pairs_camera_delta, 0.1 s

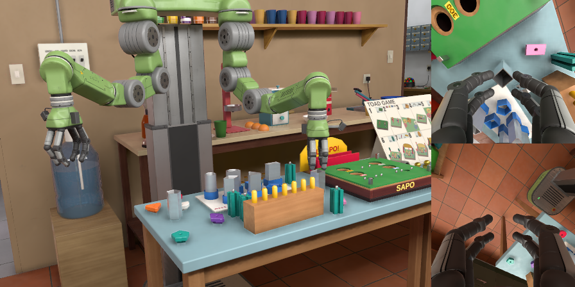R -412 44 1073, 5 98 20, 47 -20 86, 34, tips 19 -25 146, 18 25 146, -18 25 146, -18 -25 146. L 334 67 1253, 5 98 20, -13 20 -97, 31, tips 18 24 146, 18 -24 146, -18 -24 146, -18 24 146. Base. Camera 1236, -5 -98 -20

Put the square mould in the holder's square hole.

R: position x=+0 y=+0 z=+0 thumb thumb_x=+0 thumb_y=+0 thumb_z=+0 index index_x=+0 index_y=+0 index_z=+0 middle middle_x=+0 middle_y=+0 middle_z=+0 ring ring_x=+0 ring_y=+0 ring_z=+0 | L: position x=+1 y=+14 z=+2 rotation rx=+0.1 ry=+0.5 rz=+0.1 grip=-1 thumb thumb_x=+0 thumb_y=-2 thumb_z=+0 index index_x=+0 index_y=+2 index_z=+0 middle middle_x=+0 middle_y=+2 middle_z=+0 ring ring_x=+0 ring_y=-2 ring_z=+0 | base forward=+0 left=+0 turn_left=+0.0
